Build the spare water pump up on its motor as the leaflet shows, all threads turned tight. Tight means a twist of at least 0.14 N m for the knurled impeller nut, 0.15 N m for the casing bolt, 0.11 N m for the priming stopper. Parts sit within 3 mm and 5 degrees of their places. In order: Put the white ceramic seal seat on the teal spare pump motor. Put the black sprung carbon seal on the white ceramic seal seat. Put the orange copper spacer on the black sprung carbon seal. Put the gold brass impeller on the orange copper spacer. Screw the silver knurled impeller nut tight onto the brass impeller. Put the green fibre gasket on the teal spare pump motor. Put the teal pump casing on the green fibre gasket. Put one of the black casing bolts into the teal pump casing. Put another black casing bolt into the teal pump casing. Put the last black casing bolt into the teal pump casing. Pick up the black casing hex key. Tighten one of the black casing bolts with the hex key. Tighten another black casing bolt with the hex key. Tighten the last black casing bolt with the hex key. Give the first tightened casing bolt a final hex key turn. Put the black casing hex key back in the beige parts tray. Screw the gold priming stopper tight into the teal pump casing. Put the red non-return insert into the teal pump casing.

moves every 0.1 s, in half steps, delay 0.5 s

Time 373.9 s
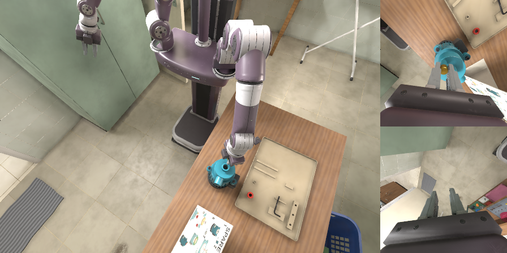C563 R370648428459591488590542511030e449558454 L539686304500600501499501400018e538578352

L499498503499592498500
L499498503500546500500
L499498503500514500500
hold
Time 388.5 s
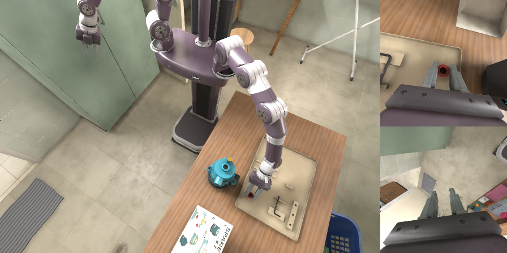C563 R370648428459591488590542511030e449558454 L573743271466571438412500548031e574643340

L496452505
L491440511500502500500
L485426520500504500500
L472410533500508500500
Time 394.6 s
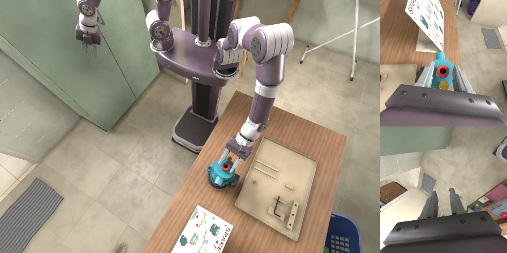C563 R370648428459591488590542511030e449558454 L534682296457571445422501562046e552577355

L528422539
L525434534
L518454524
L508478512
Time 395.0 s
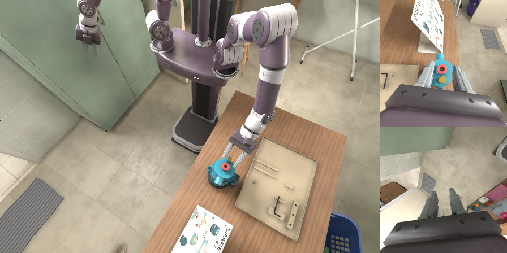C563 R370648429459591488590542511030e449558454 L538669301457571444422501562046e552567366

L501494502
hold
hold
hold
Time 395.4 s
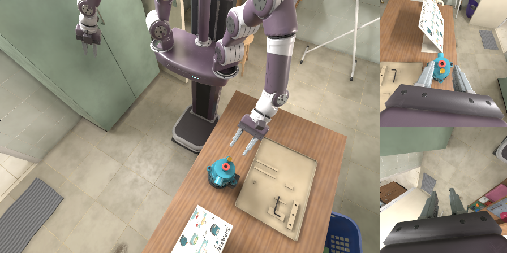C563 R370648429459591488590542511030e449558454 L544655308457571444422501562046e552559379

hold
hold
hold
hold
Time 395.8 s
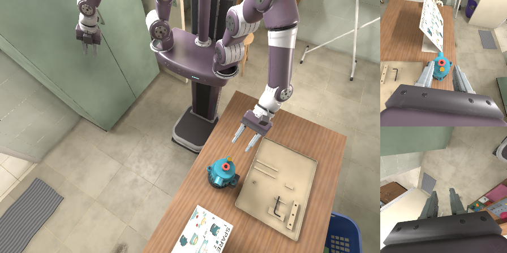C563 R370648429459591488590542511030e449558454 L544654308456571445422501562046e552559379

hold
hold
hold
hold
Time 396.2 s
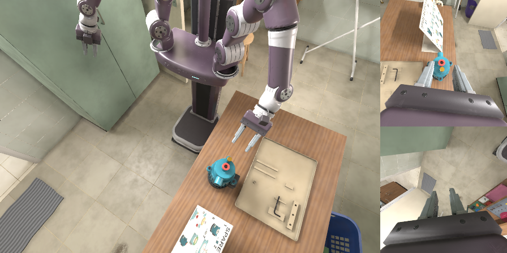C563 R370648429459591488590542511030e449558454 L544654308456571445422501562046e552559379

hold
hold
hold
hold
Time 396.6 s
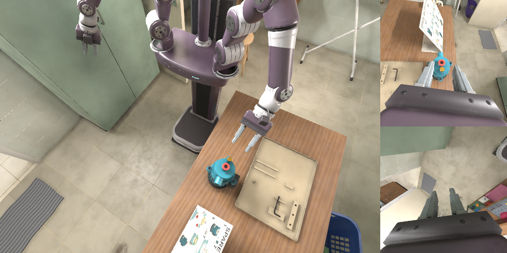C563 R370648429459591488590542511030e449558454 L544654308456571445422501562046e552559379

done
